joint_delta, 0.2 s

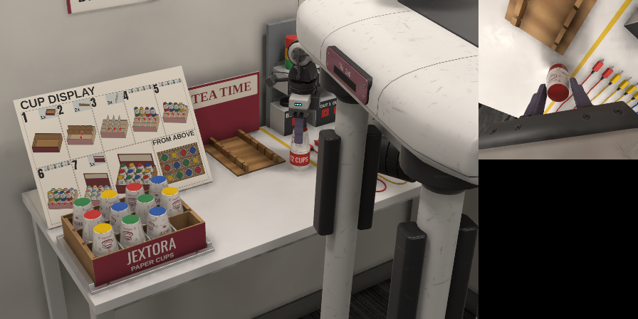R joints 50 96 -94 99 -85 84 -13, 761 1 96, 1 1 -100, 88 -47 0, 45. Torso joints 633. Base. Camera -751 534 869, 86 -21 -47, -25 -97 -1

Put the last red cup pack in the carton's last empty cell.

R500500500500500500500494 B500500500
